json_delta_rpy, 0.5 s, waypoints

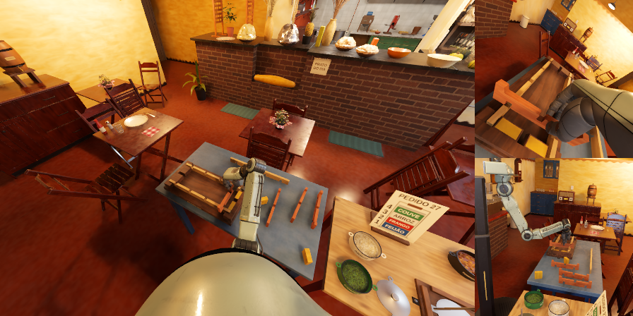R 614 -40 125, 0 0 -100, 59 81 0, 8, tips 19 42 149, 31 69 150, 8 70 149, -14 51 67. Base. Head -7 46. Camera 110 -10 887, 69 -8 -72, -12 -99 0

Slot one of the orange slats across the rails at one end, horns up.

{"arm": {"position": {"x": -1.8, "y": 0.5, "z": -4.7}, "rotation": {"roll": -0.1, "pitch": 0.0, "yaw": 0.6}, "grip": 0.00, "thumb": {"thumb_x": 3.5, "thumb_y": 24.4, "thumb_z": -8.7}, "index": {"index_x": -1.9, "index_y": -12.1, "index_z": -4.2}, "middle": {"middle_x": -0.7, "middle_y": -9.2, "middle_z": -4.4}, "ring": {"ring_x": 0.0, "ring_y": 0.0, "ring_z": -0.1}}}
